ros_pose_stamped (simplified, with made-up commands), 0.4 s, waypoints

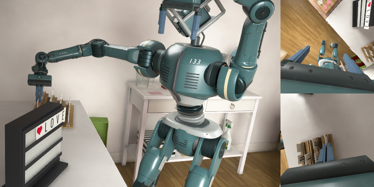R 390 -608 126, 33 38 -87, 75 -66 0, 2. L 399 120 556, 0 0 -100, 0 -100 0, 110. Base. Camera 1288 646 637, -78 -56 -28, -61 79 11
right_pose: {position: {x: 0.3898, y: -0.6085, z: 0.1261}, orientation: {x: -0.879, y: -0.401, z: -0.236, w: 0.106}}
right_gripper: {position: 0.0021}
left_pose: {position: {x: 0.3990, y: 0.1205, z: 0.5559}, orientation: {x: 1.000, y: 0.000, z: 0.000, w: 0.000}}
left_gripper: {position: 0.1100}
base: {forward: 0.0000, left: 0.0000, turn_left: 0.000}

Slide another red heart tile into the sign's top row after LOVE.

right_pose: {position: {x: 0.4013, y: -0.5743, z: 0.1661}, orientation: {x: -0.828, y: -0.495, z: -0.251, w: 0.075}}
right_gripper: {position: 0.0000}
left_pose: {position: {x: 0.3988, y: 0.1207, z: 0.5553}, orientation: {x: 1.000, y: 0.000, z: 0.000, w: 0.000}}
base: {forward: 0.0004, left: 0.0001, turn_left: 0.000}
